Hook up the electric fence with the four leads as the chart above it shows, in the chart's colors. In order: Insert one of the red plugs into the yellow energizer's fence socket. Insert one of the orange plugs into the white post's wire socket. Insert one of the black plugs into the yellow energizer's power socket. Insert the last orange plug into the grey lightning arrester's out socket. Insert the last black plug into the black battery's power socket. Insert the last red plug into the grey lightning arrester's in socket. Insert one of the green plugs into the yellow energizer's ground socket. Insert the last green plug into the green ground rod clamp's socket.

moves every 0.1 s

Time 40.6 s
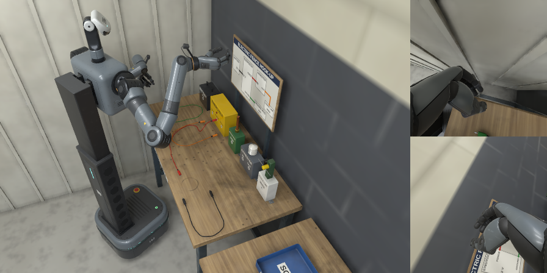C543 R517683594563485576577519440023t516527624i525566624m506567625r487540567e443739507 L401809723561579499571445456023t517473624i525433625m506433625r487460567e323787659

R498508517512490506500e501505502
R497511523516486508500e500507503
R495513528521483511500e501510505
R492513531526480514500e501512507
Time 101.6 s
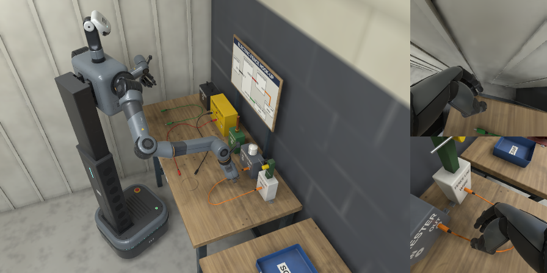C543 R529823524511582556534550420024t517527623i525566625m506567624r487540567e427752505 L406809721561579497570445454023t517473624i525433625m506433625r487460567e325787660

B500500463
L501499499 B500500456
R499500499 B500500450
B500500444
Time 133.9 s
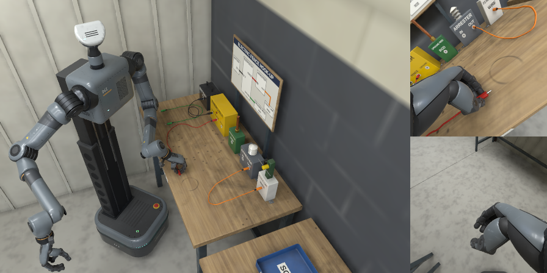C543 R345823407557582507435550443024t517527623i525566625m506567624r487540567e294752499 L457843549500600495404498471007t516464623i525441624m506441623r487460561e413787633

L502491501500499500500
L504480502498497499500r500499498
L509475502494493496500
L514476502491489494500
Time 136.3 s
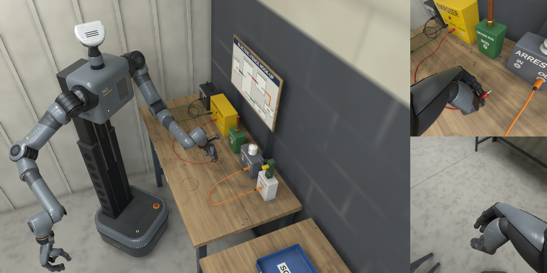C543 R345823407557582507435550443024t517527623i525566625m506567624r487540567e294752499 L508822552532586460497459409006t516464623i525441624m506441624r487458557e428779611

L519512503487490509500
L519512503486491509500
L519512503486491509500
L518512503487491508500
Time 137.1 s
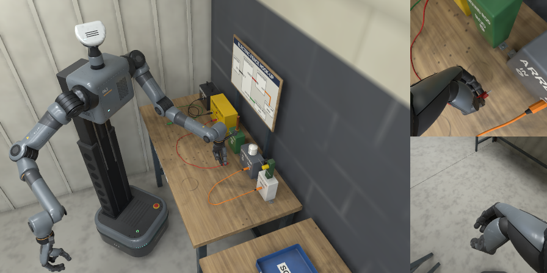C543 R345823407556582507435550443024t517527623i525566625m506567624r487540567e294752499 L520831553525576440527435429007t516464623i525441624m506441624r486457556e437773607

hold
hold
L508500504
L518500507501501498500
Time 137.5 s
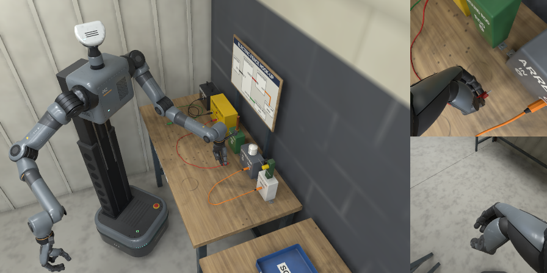C543 R345823407557582507435550443024t517527623i525566625m506567624r487540567e294752499 L521831553526576440527435429007t516464623i525441624m506441624r486457556e438772607

L525500510
L528499511501501498500
L526499511
L522499510500500499500
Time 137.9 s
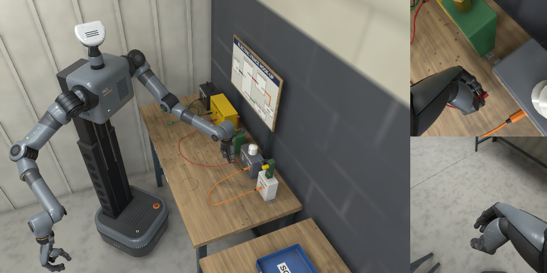C543 R345823407557582507435550443024t517527623i525566625m506567624r487540567e294752499 L533831557527576441524435428007t516464623i525441624m506441624r486457556e446765607

L515499506
L510499504
L506500503
L505500502
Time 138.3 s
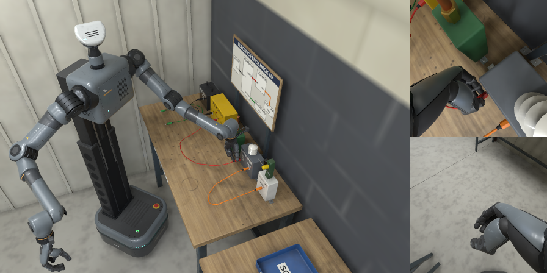C543 R345823407557582507435550443024t517527623i525566625m506567624r487540567e294752499 L538830559527576441524435428007t516464623i525441624m506441624r486457556e450761606

L504500502
L503500501
L502500501
hold
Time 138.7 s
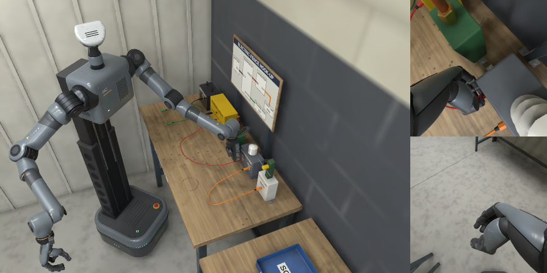C543 R345823407557582507435550443024t517527623i525566625m506567624r487540567e294752499 L539831560527576441524435428007t516464623i525441624m506441624r486457556e451759605

hold
hold
L503500502501498498500
L505500502501498497500
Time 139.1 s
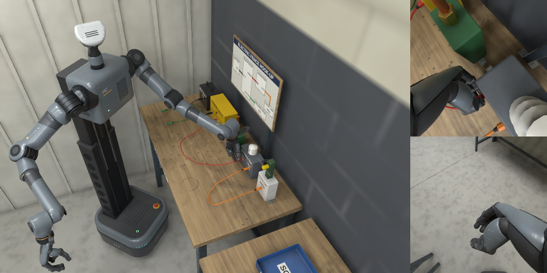C543 R345823407557582507435550443024t517527623i525566625m506567624r487540567e294752499 L540831560529576442524435428007t516464623i525441624m506441624r486457556e451759605

L506500503501498498500
L507500504500499499500
L508499504500500499500
L509499504
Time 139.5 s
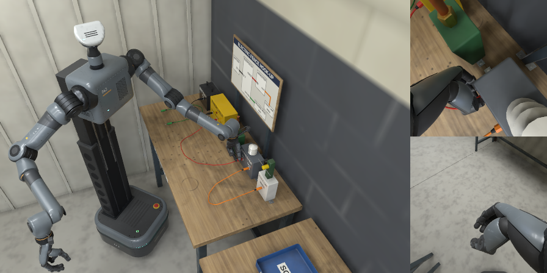C543 R344823407557582507435550443024t517527623i525566625m506567624r487540567e294752499 L541831561530576442523435427006t516464623i525441624m506441624r486457556e452758605

L508500504
hold
hold
L507499503501499498500
hold
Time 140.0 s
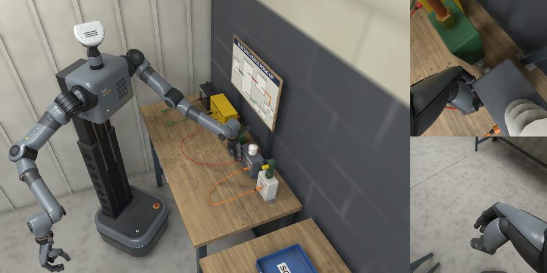C543 R344823407557582507435550443024t517527623i525566625m506567624r487540567e294752499 L541831561531576442523435427006t515464623i525441624m506441623r486457556e453757604

L508499504
L507500503
L504500502500500500500
L500500500t509464481i498520491
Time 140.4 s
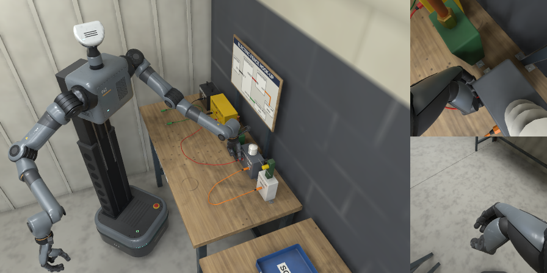C543 R344823407557582507435550443024t517527623i525566625m506567624r487540567e294752499 L541830561531576443523436427006t515464623i525441624m506441623r486457556e453757604

L499500500499500500500
L498500500
L498500500
R499500500 L498500499
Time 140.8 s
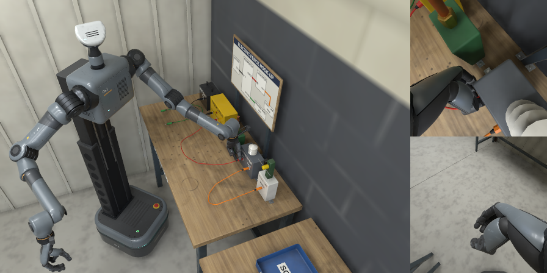C543 R345823407556582507435550443024t517527623i525566625m506567624r487540567e294752498 L541830561531575442523435428006t516465623i525442624m506442623r486457556e451759605

hold
R499500500
Lt506472487i499515494m500514493
L499501499t502490497i500505498m500505498
L500501500t500501500i500499500m500499500
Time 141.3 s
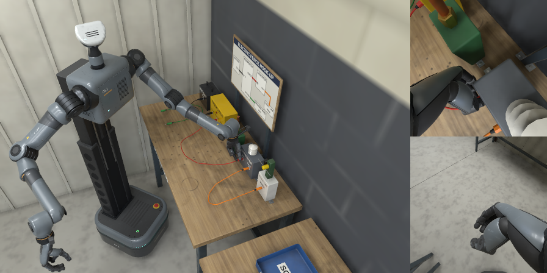C543 R345823407556582507435550443024t517527623i525566625m506567624r487540567e294752498 L541830561531575442523435428007t517465623i525441624m506442624r486457556e451759605

L499500500t500501500i500499500
Lt500501500i500498500m500498500
Lt500501500i500498500m500498500
R501500500 L498500501t500506500i501494500m500494500r500501502
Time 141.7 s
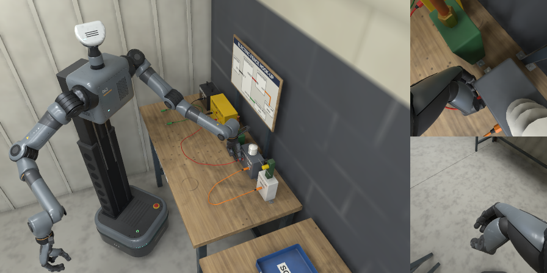C543 R345823407557582507435550443024t517527623i525566625m506567624r487540567e294752499 L541830560531575442523435428012t517468623i525439624m506439624r486457556e451759605

L495497502t500507500i501494500m500494500r500501505
L491493503t500505500i500496500r500501505
R500499501 L483489501502500496500r500501505
L474487498503500493500m500500501r500501505e470533516
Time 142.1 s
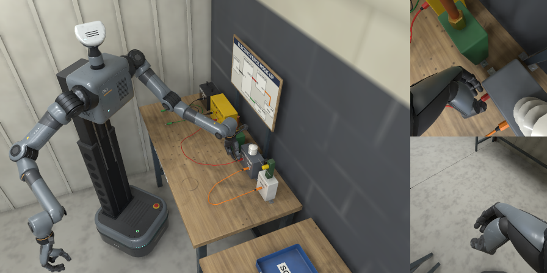C543 R345823407556582507435550443024t517527623i525566625m506567624r487540567e294752499 L537828561533575443522435427023t517473623i525433624m506433624r487458561e446766608

L468488495504500490500r500501505
L468489493505501488500t500499500
L471491491504501489500
L477493492503500491500
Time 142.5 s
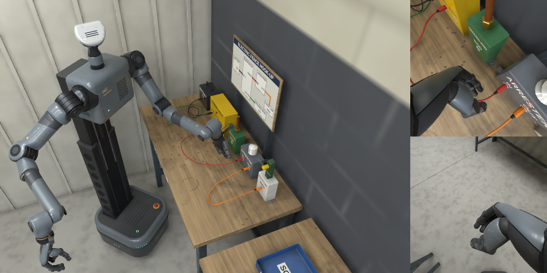C543 R345823407557582507435550443024t517527623i525566625m506567624r487540567e294752499 L524823559544573447512437423023t517473623i525433624m506434625r487459566e432778614

L487497495502500495500
L496500498501500498500
hold
hold
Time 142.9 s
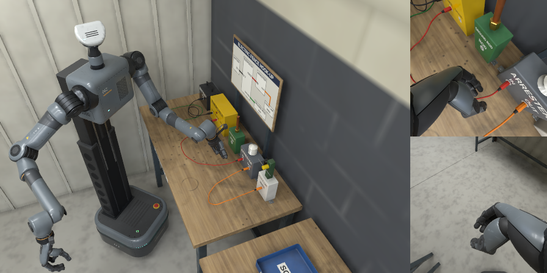C543 R345823407557582507435550443024t517527623i525566625m506567624r487540567e294752499 L521822558548571449509438422022t517473623i525433624m506434625r487459566e428780615

L497500505500504501500
L494499510500509503500
L491500516499514505500
L490500519499517505500e497506527
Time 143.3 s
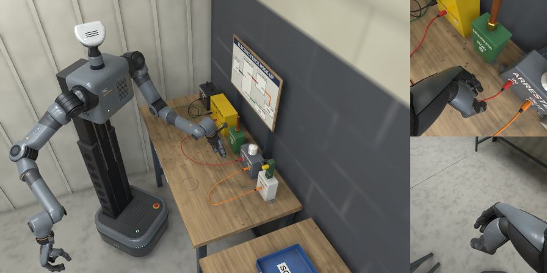C543 R345823407557582507435550443024t517527623i525566625m506567624r487540567e294752499 L518822562539573443502438422022t517473623i525433624m506434625r487459566e426782619

L489500521499518505500e498506531
L488500520499519505500e496505528
L488500520499519504500
L488499520498519503500
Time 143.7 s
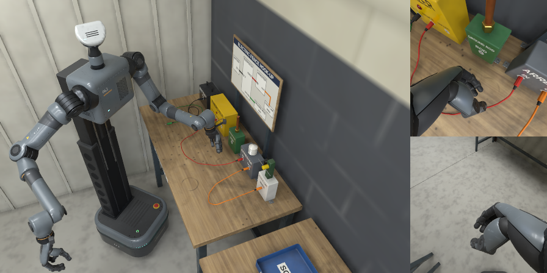C543 R345823407557582507435550443024t517527623i525566625m506567624r487540567e294752499 L513822570517574435484437424022t517473623i525433624m506434625r487459566e425784631

L487499520498519502500
L487498521498519501500
L487498521498518501500
L487498521497518500500
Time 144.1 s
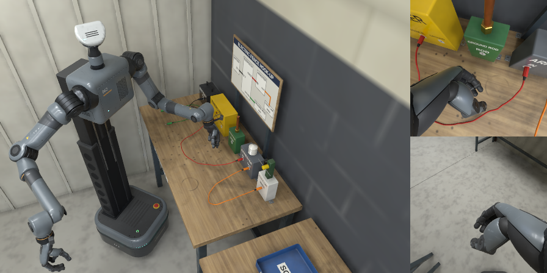C543 R345823407557582507435550443024t517527623i525566625m506567624r487540567e294752499 L507821579497572431465434433022t517473623i525433624m506434625r487459566e421785641

L487498521497519499500
L487497521498519498500
L487497520498519498500
L487498521497519497500e491495527
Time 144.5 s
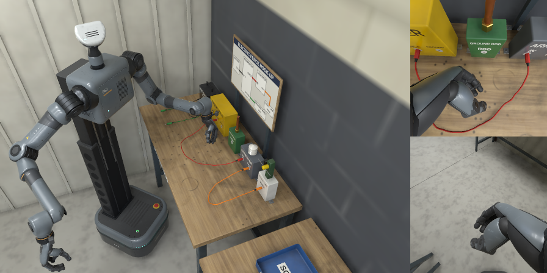C543 R345823407557582507435550443024t517527623i525566625m506567624r487540567e294752499 L500820588479570432446433448022t517473623i525433624m506434625r487459566e417784652

L486498521497518496500e489494528
L486497521498518495500
L486497520498518495500
L485497520498518494500
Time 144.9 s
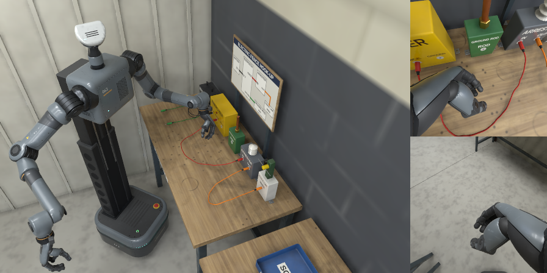C543 R345823407557582507435550443024t517527623i525566625m506567624r487540567e294752499 L494819597466570437430436468022t517473623i525433624m506434625r487459566e412782663

L485497520498517493500
L485497520499517493500
L486497520499517492500
L486497519499517492500
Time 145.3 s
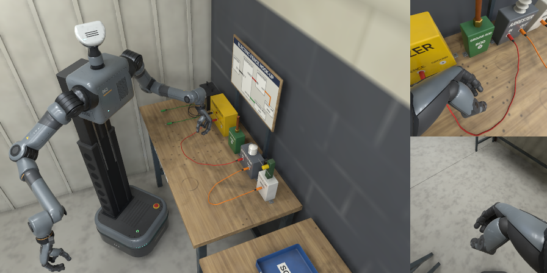C543 R345823407557582507435550443024t517527623i525566625m506567624r487540567e294752499 L487818606459573445417445489022t517473623i525433624m506434625r487459566e406778673

L485498519500517492500
L485498519501517491500
L485498519501516490500
L485499519501516490500
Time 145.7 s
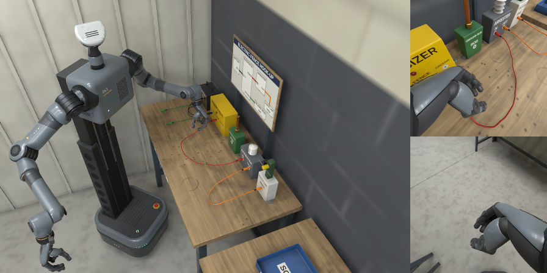C543 R345823407557582507435550443024t517527623i525566625m506567624r487540567e294752499 L481817615457579457410457510022t517473623i525433624m506434625r487459566e398773681

L485499519501516490500
L485499518501516490500
L485500518502515490500
L485501518503515489500
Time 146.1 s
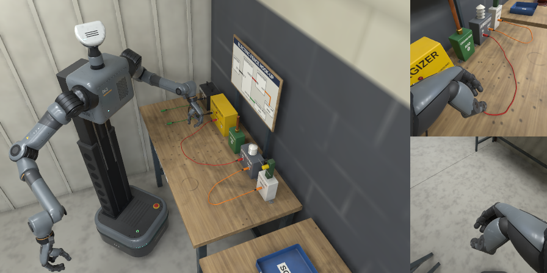C543 R345823407557582507435550443024t517527623i525566625m506567624r487540567e294752499 L475817624462587468409471530022t517473623i525433624m506434625r487459566e390766687

L485501518503515489500
L485501518504515489500
L485502518504515489500
L485503517504515489500
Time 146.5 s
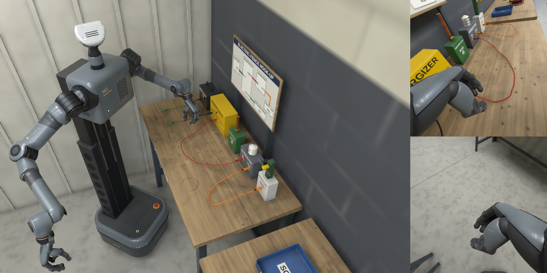C543 R345823407557582507435550443024t517527623i525566625m506567624r487540567e294752499 L469818632472594481414484549022t517473623i525433624m506434625r487459566e381759692

L485504517504515489500
L485504517505514489500
L485505517505514490500
L485506517506514489500
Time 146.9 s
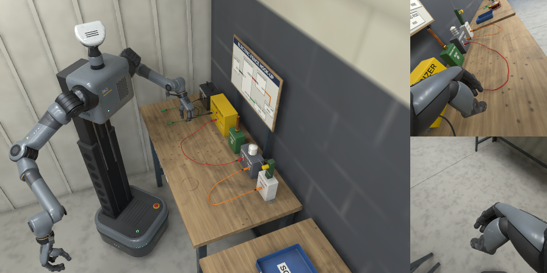C543 R345823407557582507435550443024t517527623i525566625m506567624r487540567e294752499 L463820640485599493425494566022t517473623i525433624m506434625r487459566e373751696

L485506517506514489500
L485507516506514489500
L485508516506514489500
L485509517507514489500
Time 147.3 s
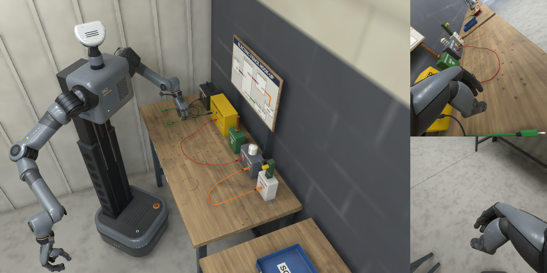C543 R345823407557582507435550443024t517527623i525566625m506567624r487540567e294752499 L457823647502600503440499580022t517473623i525433624m506434625r487459566e367742698

L485509517507514490500
L486510517507514490500e492483502
L486511517508514490500e484492495
L486511516508513490500e473508482
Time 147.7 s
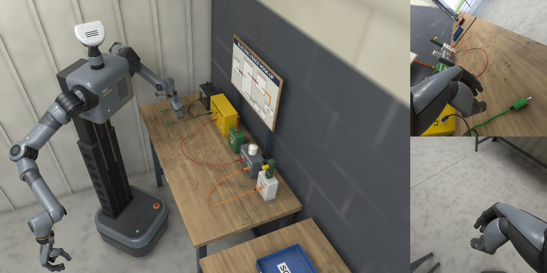C543 R345823407557582507435550443024t517527623i525566625m506567624r487540567e294752499 L452827655519597512457497590022t517473623i525433624m506434625r487459566e361735698

L488509512506511492500e472514478
L492506508504508494500e480513481
L497503504e490507490
L500501502
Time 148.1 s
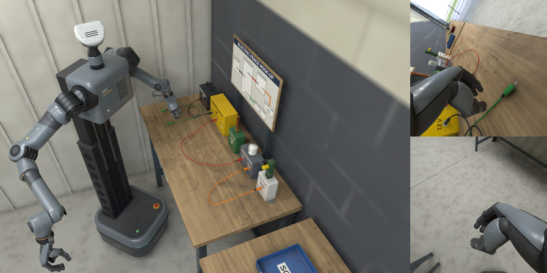C543 R345823407557582507435550443024t517527623i525566625m506567624r487540567e294752499 L448830659530594515468495595022t517473623i525433624m506434625r487459566e353740690

L501500501500500500500
L500500500
L498501499500500501500
L492504499497499506500
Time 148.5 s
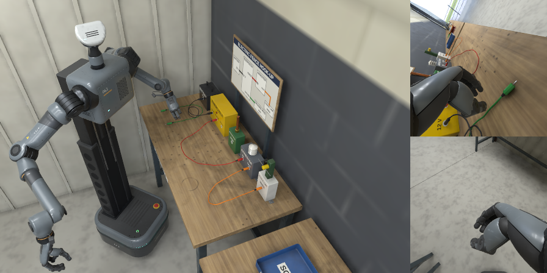C543 R345823407557582507435550443024t517527623i525566625m506567624r487540567e294752499 L448830659529594515468494595022t517473623i525433624m506434625r487459566e353740690

L487508499494498511500
L483512499493498515500
L483516499492498517500
L486521499493497516500
